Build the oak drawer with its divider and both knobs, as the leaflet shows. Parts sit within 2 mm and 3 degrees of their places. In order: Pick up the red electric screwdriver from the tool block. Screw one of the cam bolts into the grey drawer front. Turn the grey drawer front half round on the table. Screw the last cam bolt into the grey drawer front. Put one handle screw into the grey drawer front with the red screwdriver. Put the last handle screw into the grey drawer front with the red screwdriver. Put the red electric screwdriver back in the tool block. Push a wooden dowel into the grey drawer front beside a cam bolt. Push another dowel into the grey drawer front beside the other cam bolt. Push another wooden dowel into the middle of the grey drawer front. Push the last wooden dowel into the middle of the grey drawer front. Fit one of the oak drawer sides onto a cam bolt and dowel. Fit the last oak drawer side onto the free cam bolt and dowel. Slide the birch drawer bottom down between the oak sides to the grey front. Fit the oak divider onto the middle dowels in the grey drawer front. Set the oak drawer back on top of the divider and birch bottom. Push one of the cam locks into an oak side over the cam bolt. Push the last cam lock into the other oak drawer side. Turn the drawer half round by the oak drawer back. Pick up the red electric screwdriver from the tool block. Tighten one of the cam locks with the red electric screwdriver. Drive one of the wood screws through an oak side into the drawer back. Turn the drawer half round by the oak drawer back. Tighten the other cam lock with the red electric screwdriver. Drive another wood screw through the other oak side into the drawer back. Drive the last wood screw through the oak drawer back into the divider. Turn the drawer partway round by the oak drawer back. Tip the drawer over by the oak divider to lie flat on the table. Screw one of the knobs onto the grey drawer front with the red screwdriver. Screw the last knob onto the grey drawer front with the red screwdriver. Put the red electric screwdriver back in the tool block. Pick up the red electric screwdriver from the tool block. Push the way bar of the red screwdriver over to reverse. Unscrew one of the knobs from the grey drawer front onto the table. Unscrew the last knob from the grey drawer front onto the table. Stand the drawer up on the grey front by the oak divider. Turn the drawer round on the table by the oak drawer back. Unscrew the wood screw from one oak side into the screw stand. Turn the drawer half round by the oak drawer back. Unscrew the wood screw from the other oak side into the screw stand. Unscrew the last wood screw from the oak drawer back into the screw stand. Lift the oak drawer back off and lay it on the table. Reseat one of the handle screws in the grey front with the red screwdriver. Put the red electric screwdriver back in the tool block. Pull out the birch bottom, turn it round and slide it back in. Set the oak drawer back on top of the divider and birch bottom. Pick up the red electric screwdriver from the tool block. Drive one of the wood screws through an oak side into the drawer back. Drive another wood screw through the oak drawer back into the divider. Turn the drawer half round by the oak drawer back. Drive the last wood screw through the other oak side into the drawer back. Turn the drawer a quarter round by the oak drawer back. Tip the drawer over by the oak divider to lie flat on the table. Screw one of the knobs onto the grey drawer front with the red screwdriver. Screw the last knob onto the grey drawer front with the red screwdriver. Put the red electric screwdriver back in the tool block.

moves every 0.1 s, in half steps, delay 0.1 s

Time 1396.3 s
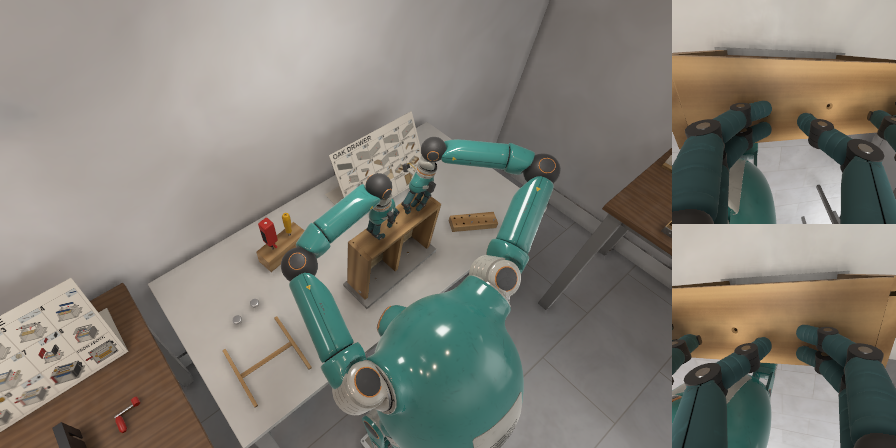C554 R556775468485598488575519563023t500479645i512520646m488519647e636720454 L532775447515598512575480563024t500522646i512480647m488480647e470735390

R500514500 L500514500
R500514500 L500514500
R500514500 L500516500
R500514500 L500514500
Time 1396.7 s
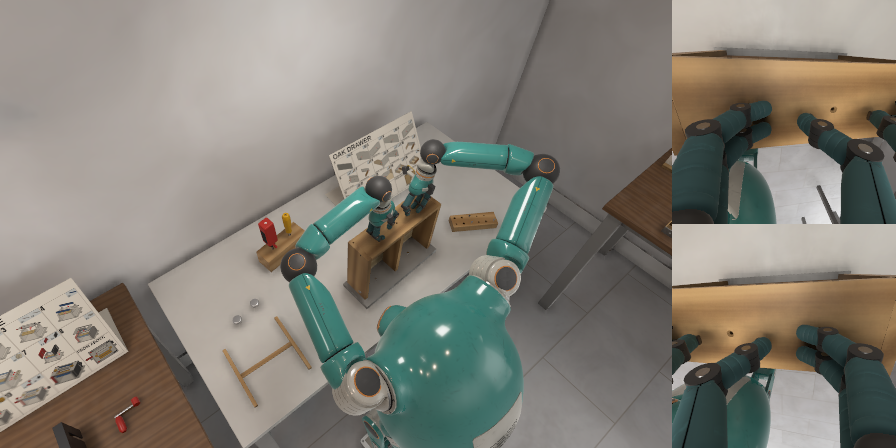C554 R556778468485598488575519563023t500479645i512520646m488519646e636720455 L532777447515598513575480563024t500522646i512481646m488481646e470737390

R500518500 L500518500
R500520500m500502501 L501522502i500498501m500498501
R498520500 Li500497502
Lm500496503
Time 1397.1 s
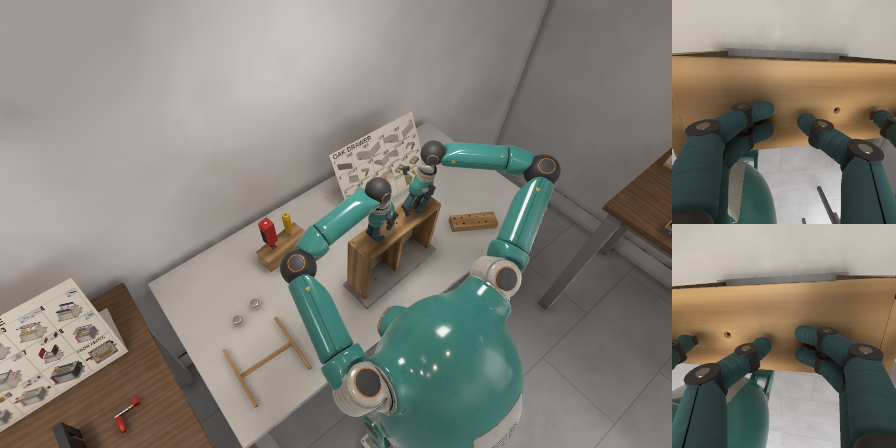C554 R556778468485598489575518563022t500479645i512518645m488518645e636720455 L532778447515598513575481563021t500522646i512483645m488483645e470737390

Ri500503502m500504502 Li500495503m500495503
Ri500503503m500504503 Li500494503
Ri500504503m500505503 Lm500494504
R498522500m500505504 L503524505i500493504m500493504
R498526500i500504504m500506504 L503526505i500492504
R498530500i500505504 L503530505m500492504
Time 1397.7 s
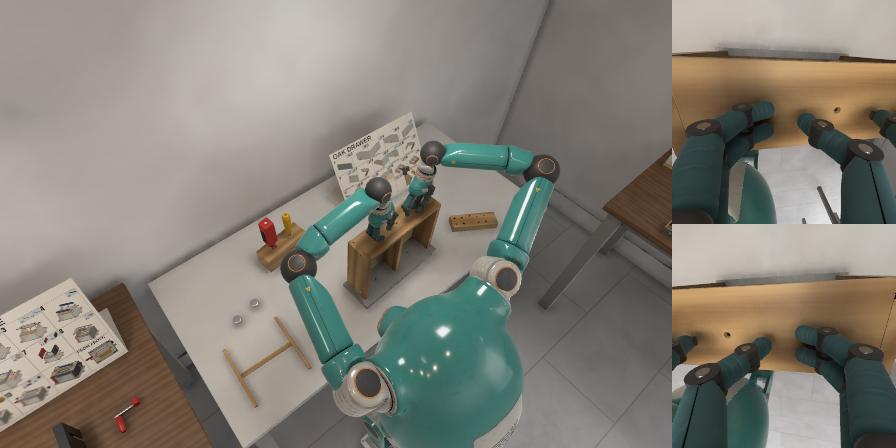C554 R556778468486598489575518563022t500479645i512518645m488518645e636720455 L532778447515598513575481563021t500522646i512483645m488483645e470737390

R498532500m500507504 L505534505i500491505m500491505
R498534500i500506504 Li500490505m500490505
Rm500508505 Li500489505
Ri500507504m500509505 Li500488505m500488505
Ri500508504 Li500487505
Rm500510505 Lm500487506
Ri500509505m500511505 L505536505i500486506m500486506
R498536500 L505538505i500485506m500485506
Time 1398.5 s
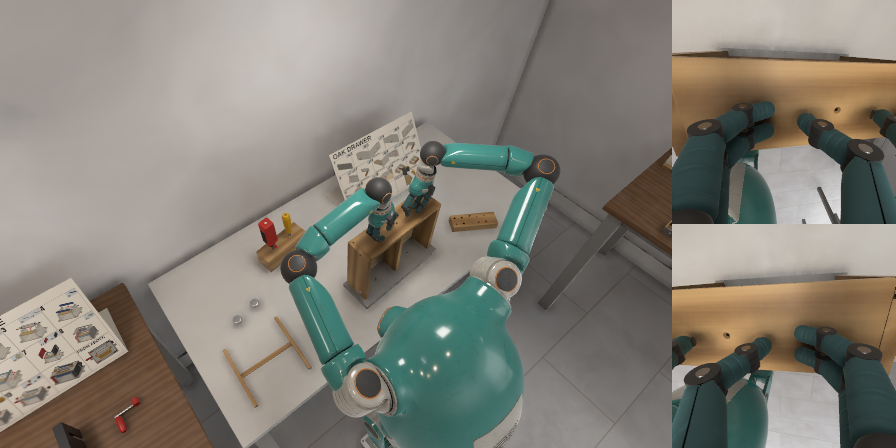C554 R556778468486598490575517564021t500479645i512518645m488517645e636720455 L532778447514598513575481563021t500522646i512483645m488483645e470737390

Ri500510505m500512506
Ri500510505 Li500484505m500484506
Ri500511505m500513506 L503540505i500483505
Lm500483506
R500536500m500513505 L503538505i500482505
R500524500i500511504m500514505 L503528505i500481505m500482506
R500512500i500512504 L503514503m500481505
